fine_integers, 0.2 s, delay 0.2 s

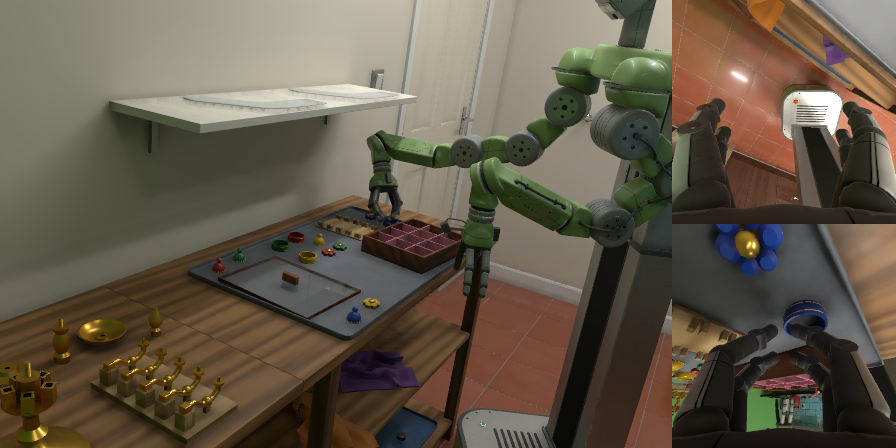R 539 -326 40, -18 51 -84, -94 -33 0, 12, tips 18 -14 146, 18 14 146, -18 14 146, -18 -14 146. L 363 217 86, 0 0 -100, 0 -100 0, 126, tips 18 74 147, 18 -74 147, -18 -74 147, -18 74 147. Base. Camera 688 1586 657, 1 -95 -33, -99 -4 11
53861,-32631,3958,-22302,15787,6637,1226,1842,-1390,14603,1842,1436,14645,-1842,1388,14630,-1842,-1388,14630,36319,21705,8586,-31400,0,25,12610,1842,7400,14657,1842,-7407,14654,-1842,-7407,14654,-1842,7408,14654,0,0,0

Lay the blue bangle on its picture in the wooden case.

53866,-32686,3444,-22306,15793,6603,0,1842,-834,14604,1842,610,14653,-1842,733,14635,-1842,-733,14634,36310,21709,8585,-31407,0,20,12610,1842,7401,14657,1842,-7408,14654,-1842,-7407,14654,-1842,7408,14653,-5,-11,-2
